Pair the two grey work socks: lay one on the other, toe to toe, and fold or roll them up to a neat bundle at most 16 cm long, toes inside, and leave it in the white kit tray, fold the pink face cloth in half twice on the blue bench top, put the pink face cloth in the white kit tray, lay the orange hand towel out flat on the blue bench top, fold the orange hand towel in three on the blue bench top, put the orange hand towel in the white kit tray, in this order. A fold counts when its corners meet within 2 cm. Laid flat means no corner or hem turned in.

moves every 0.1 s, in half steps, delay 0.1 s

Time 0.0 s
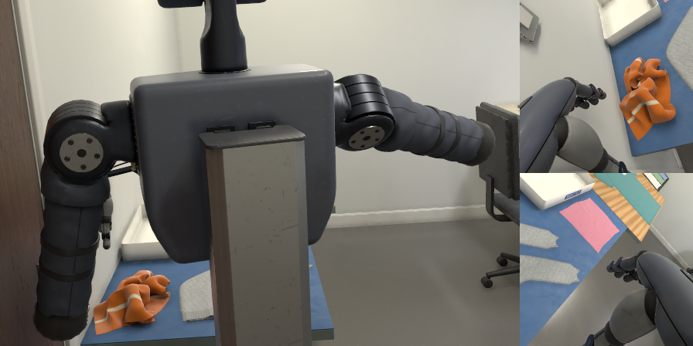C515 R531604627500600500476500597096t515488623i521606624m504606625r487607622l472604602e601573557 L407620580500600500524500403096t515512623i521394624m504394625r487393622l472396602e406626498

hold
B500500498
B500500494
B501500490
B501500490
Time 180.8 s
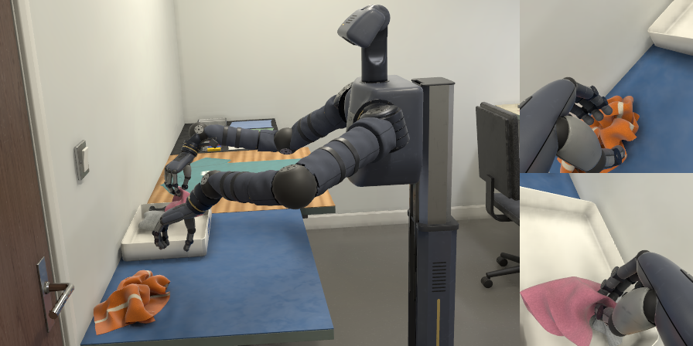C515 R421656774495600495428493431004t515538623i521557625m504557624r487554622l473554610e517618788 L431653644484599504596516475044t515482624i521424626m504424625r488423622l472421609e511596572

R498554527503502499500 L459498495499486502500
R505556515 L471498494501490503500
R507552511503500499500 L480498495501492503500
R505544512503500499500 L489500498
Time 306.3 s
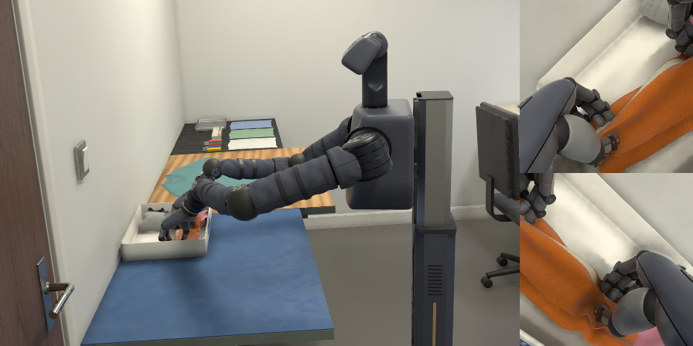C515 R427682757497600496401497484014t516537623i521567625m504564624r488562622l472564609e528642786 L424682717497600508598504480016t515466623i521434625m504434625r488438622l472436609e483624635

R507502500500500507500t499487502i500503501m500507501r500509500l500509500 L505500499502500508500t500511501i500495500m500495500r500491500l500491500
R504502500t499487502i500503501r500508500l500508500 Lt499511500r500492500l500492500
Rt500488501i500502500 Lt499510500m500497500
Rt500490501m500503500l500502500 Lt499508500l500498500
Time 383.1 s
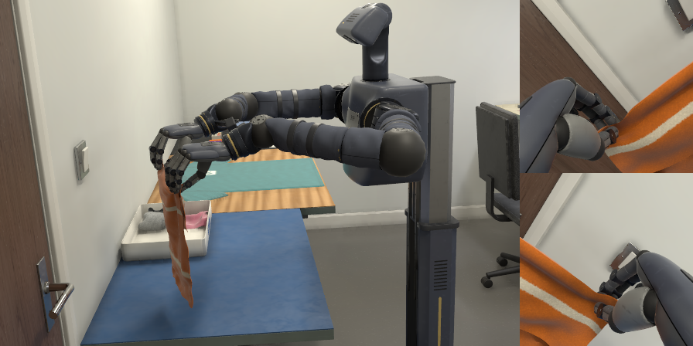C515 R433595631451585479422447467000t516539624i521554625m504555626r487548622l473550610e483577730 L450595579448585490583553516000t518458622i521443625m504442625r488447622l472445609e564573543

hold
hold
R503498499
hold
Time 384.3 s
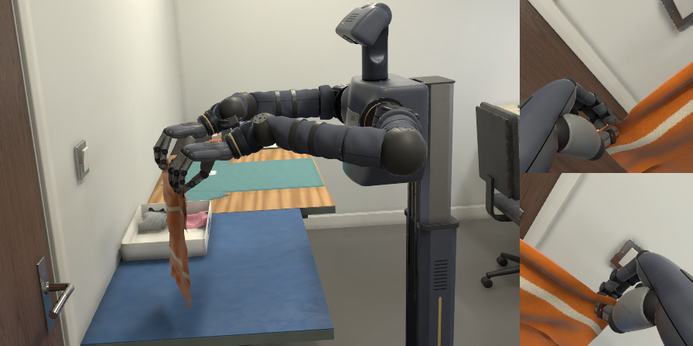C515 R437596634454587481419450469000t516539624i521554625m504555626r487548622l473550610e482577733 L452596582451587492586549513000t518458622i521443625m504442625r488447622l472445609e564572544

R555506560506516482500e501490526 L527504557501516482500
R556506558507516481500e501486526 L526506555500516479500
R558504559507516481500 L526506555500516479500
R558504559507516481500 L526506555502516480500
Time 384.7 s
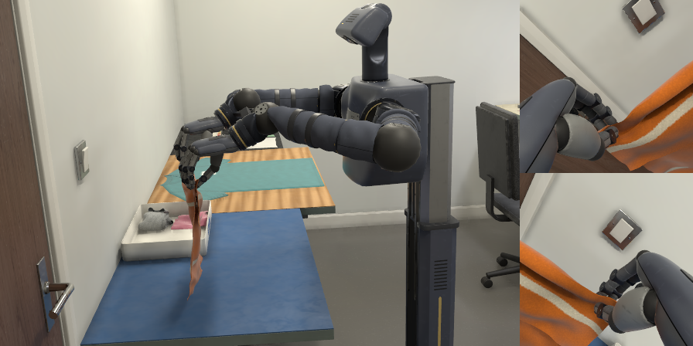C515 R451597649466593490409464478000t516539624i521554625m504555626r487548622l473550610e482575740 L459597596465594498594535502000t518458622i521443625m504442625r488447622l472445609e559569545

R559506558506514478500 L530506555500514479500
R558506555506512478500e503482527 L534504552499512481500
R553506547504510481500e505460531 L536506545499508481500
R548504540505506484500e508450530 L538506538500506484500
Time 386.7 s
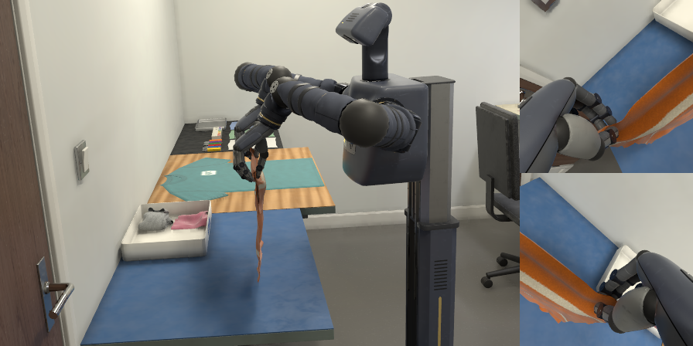C515 R489602680509600501401509489000t516539624i521554625m504555625r487548622l473550610e488557760 L491602625509600499599491490001t518458622i521443625m504442625r488447622l472445609e547559550

hold
hold
hold
hold
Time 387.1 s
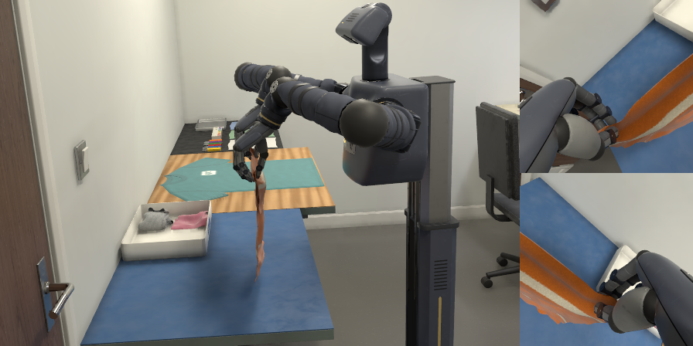C515 R489602680509600501401509489000t516539624i521554625m504555625r487548622l473550610e488557760 L491602625509600499599491490001t518458622i521443625m504442625r488447622l472445609e547559550

hold
hold
hold
hold
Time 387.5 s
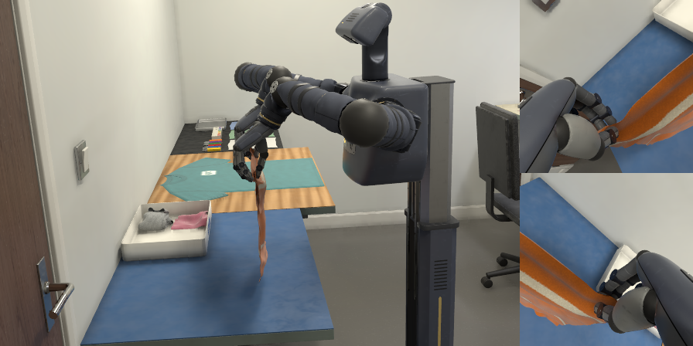C515 R489602680509600501401509489000t516539624i521554625m504555625r487548622l473550610e488557760 L491602625509600499599491490001t518458622i521443625m504442625r488447622l472445609e547559550

hold
hold
hold
hold
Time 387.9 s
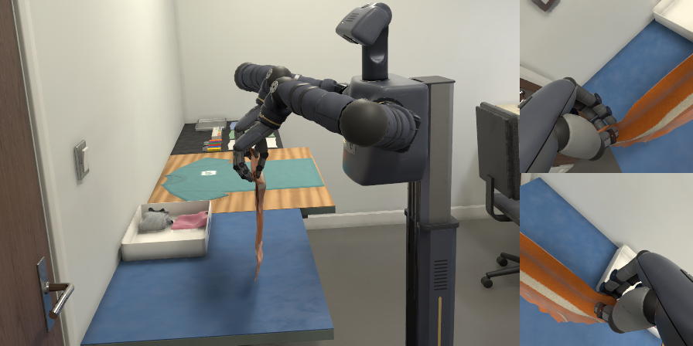C515 R489602680509600501401509489000t516539624i521554625m504555625r487548622l473550610e488557760 L491602625509600499599491490001t518458622i521443625m504442625r488447622l472445609e547559550

hold
hold
hold
hold
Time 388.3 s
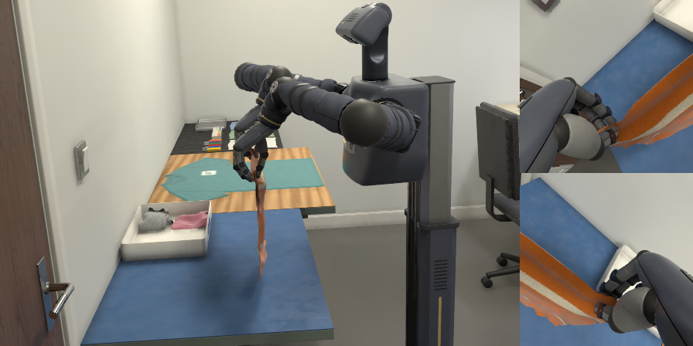C515 R489602680509600501401509489000t516539624i521554625m504555625r487548622l473550610e488557760 L491602625509600499599491490001t518458622i521443625m504442625r488447622l472445609e547559550

hold
hold
hold
hold
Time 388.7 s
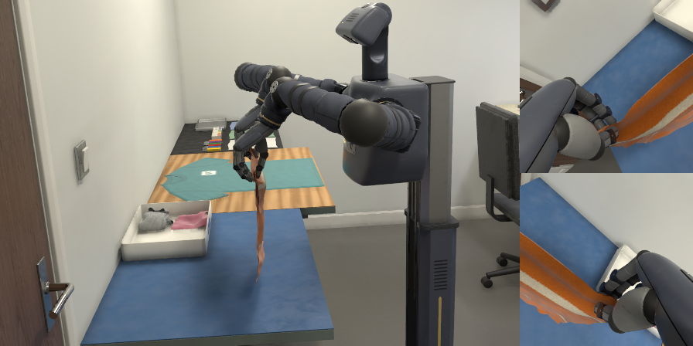C515 R489602680509600501401509489000t516539624i521554625m504555625r487548622l473550610e488557760 L491602625509600499599491490001t518458622i521443625m504442625r488447622l472445609e547559550

hold
hold
hold
hold
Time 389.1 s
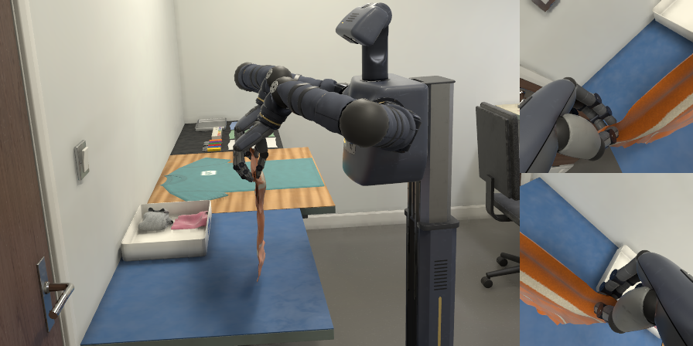C515 R489602680509600501401509489000t516539624i521554625m504555625r487548622l473550610e488557760 L491602625509600499599491490001t518458622i521443625m504442625r488447622l472445609e547559550

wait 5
R485516498501500503500 L486516501501500503500
R469534498500500504500 L468532500499500506500
R457544498499500506500 L457544498500502507500
R452546499499500509500 L452546499500502507500
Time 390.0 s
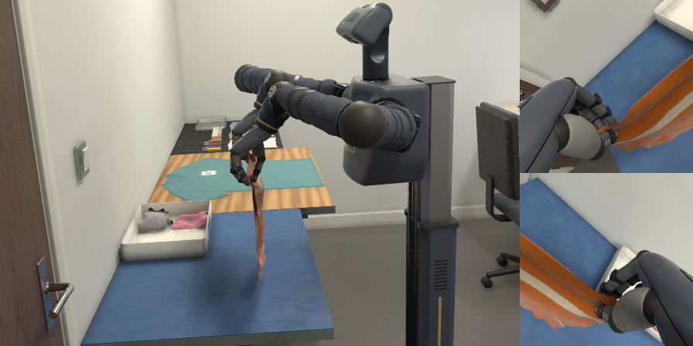C515 R485607679506600501401506489000t516539624i521554625m504555625r487548622l473550610e487562761 L486607625506600499599494490001t518458622i521443625m504442625r488447622l472445609e544562551

R454548499499500509500 L453548500499500509500
R454548499499500509500 L454548499501500510500
R449554500499500509500 L450554498501500510500
R443560499498500508500e499532506 L443558499501500510500
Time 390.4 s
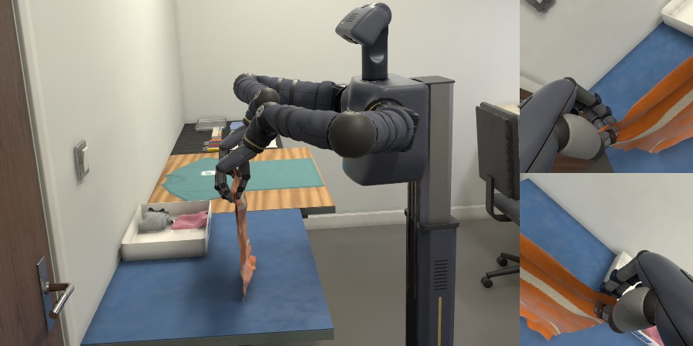C515 R474618679500600501401500489000t516539624i521554625m504555625r487548622l473550610e487569762 L475618625500600500599500490001t518458622i521443625m504442625r488447622l472445609e539567552

R438562499498500508500e499532506 L438562499502500508500
R437562500498500511500e498534499 L437564498502500508500
R437564500498500511500e498536499 L438564499501500510500e469526517
R438564499498500508500 L438562499501500510500e468524519
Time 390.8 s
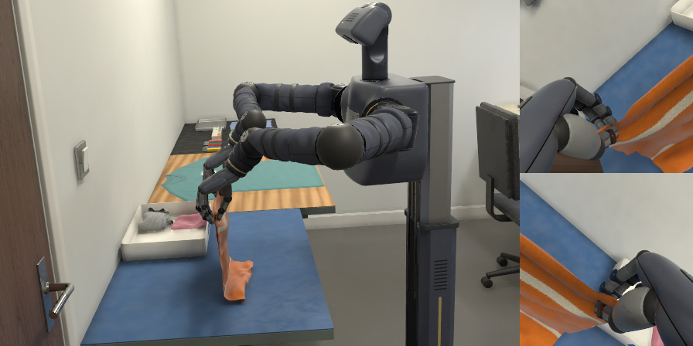C515 R460632679494600500401494489000t516539624i521554625m504555625r487548622l473550610e486576763 L461632624494600501599506489000t518458622i521443625m504442625r488447622l472445609e533573555

R438562499498500508500 L438562499501498510500
R438562499498500511500 L437564500501498510500
R438562499499500509500 L437562500501500510500
R440558500498500508500 L438558499501500510500
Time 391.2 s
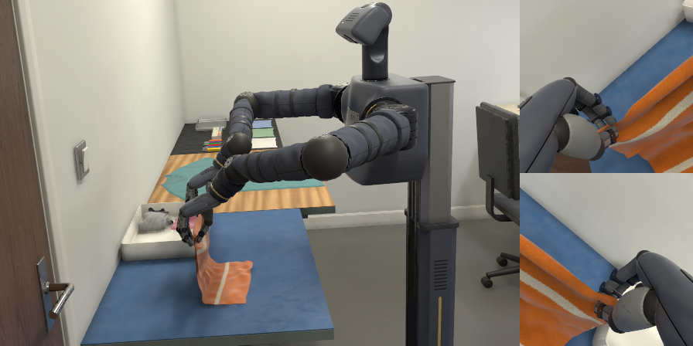C515 R446646679488599499401488489000t516539624i521554625m504555625r487548622l473550610e486585760 L447646624488599501599512490000t518458622i521443625m504442625r488447622l472445609e525581561

R440554500498500508500e498532483 L439554497501500510500
R440554500499500509500e497528477 L441552498502500508500
R441552498498502511500e498530476 L440552500500500507500
R441552498498502508500e499530474 L438552499499500509500
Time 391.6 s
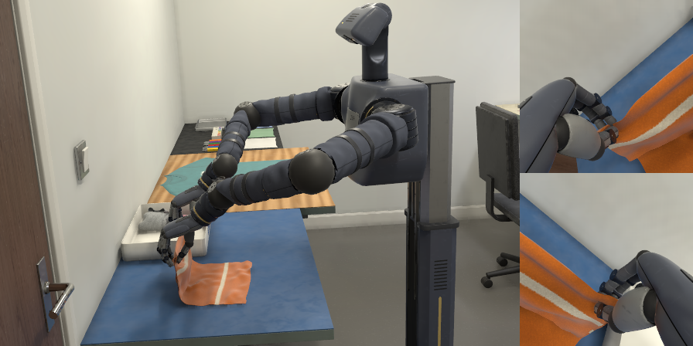C515 R432659679482598499402482489000t516539624i521554625m504555626r487548622l473550610e486591756 L434658624482598502598518490000t518458622i521443625m504442625r488447622l472445609e519589567

R441552498498500508500 L438552499501498510500
R440550500498500508500 L440550500502498508500
R445544498499500506500 L445542498500500507500e473528542
R453534498499500506500 L450532498500500507500
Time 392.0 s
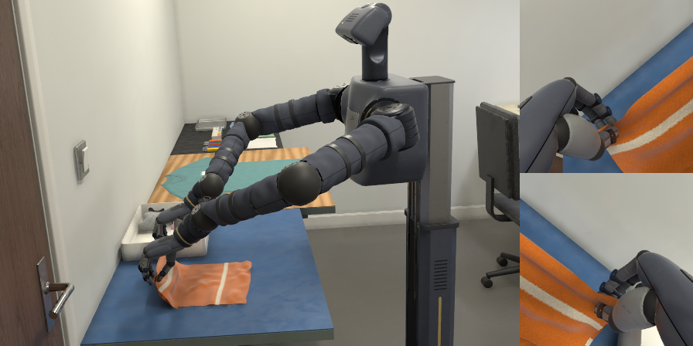C515 R419670678477597498403477489000t516539624i521554625m504555626r487548622l473550610e486599749 L421670624477597502597523490000t518458622i521443625m504442625r488447622l472445609e513597576

R455528497499500506500 L454528499
R455526497 L456528500500500504500
R457526498498500503500 L456524500501500505500
R461524500498500503500e501514466 L462524498
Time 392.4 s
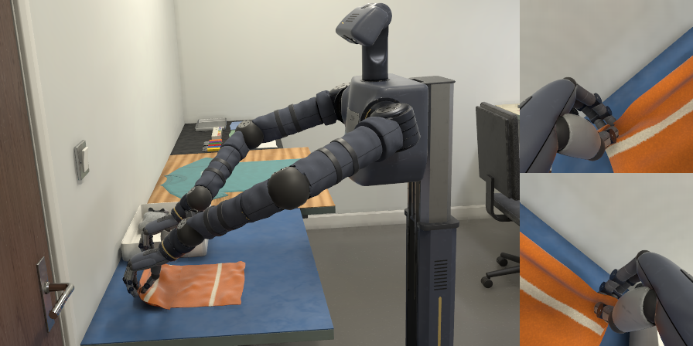C515 R410676678475597498404475489000t516539624i521554625m504555626r487548622l473550610e486603744 L411676623474597502596526490000t518458622i521443625m504442625r488447622l472445609e510600583

R477512500 L475512499
hold
hold
L503498499499498502500
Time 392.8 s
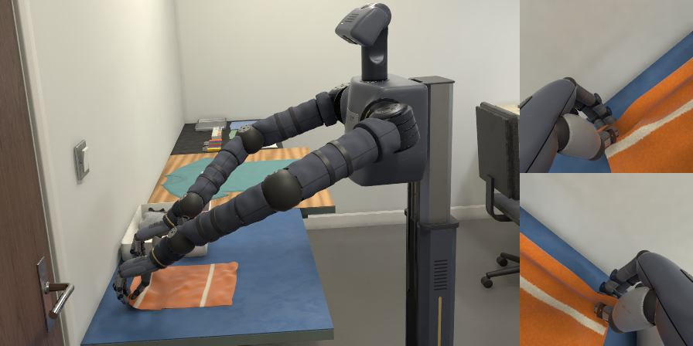C515 R405679678473596497404473489000t516539624i521554625m504555626r487548622l473550610e486604740 L406679623473596503596527490000t518458622i521443625m504442625r488447622l472445609e507603589

hold
L500502500500500500500
hold
R500500500
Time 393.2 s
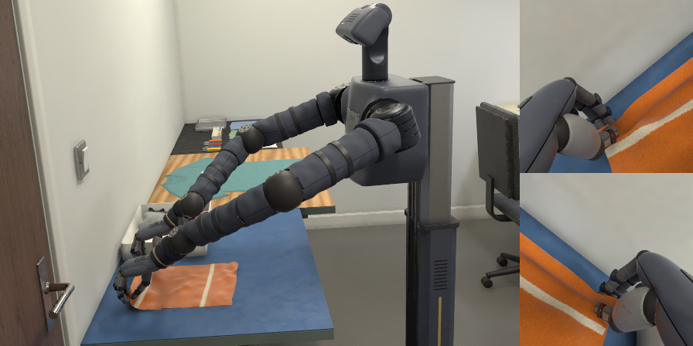C515 R405679678473596497404473489000t516539624i521554625m504555626r487548622l473550610e486604740 L406679623473596502596528490000t518458622i521443625m504442625r488447622l472445609e507603589

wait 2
Rt501512495i499493497m500497498r500502500l499502500 Lt499492497i500506498m500502498r500498500l500498500
Rt500500498i500503499m500505499r499511501l498511501 Lt498504501i500498500m500496500r499491501l499492501
Rt499487500i500515500m500512499r499521500l498520501 Lt497516502i500488501m500488500r500488500l499486500
Rt499482501i500518500m500513500r500524501l500520500 Lt497520502i500485500m500487500r500484500l500484500
